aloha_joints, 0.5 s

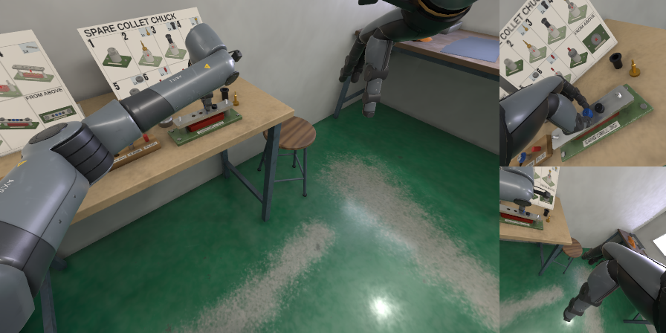R joints 71 71 -27 110 -104 102 -133, 498 -160 270, 0 0 -100, 100 0 0, 96, tips 17 -13 122, 29 106 123, 6 107 125, -18 107 121. L joints 73 36 -56 67 43 -92 81, 747 191 80, -4 -5 -100, -75 -66 6, 6, tips 16 -30 123, 25 -60 125, 6 -44 69, -13 -41 61. Torso joints 549. Base. Camera 130 5 454, 69 5 -73, 7 -100 0
[1.267, 0.631, -0.969, 1.176, 0.747, -1.610, 1.408, 0.06, 0.016, -0.030, 0.123, 0.025, -0.060, 0.125, 0.006, -0.044, 0.069, -0.013, -0.041, 0.061, 1.243, 1.244, -0.464, 1.912, -1.809, 1.777, -2.319, 1.00, 0.017, -0.013, 0.122, 0.029, 0.106, 0.123, 0.006, 0.107, 0.125, -0.018, 0.107, 0.121, 0.549, 0.000, 0.000, 0.000]

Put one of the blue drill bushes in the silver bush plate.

[1.259, 0.660, -1.020, 1.250, 0.710, -1.606, 1.469, 0.00, 0.017, -0.034, 0.122, 0.025, -0.056, 0.124, 0.006, -0.044, 0.070, -0.013, -0.041, 0.062, 1.244, 1.244, -0.464, 1.912, -1.809, 1.778, -2.319, 1.00, 0.017, -0.013, 0.122, 0.029, 0.106, 0.124, 0.006, 0.107, 0.125, -0.018, 0.107, 0.121, 0.549, 0.000, 0.000, 0.000]
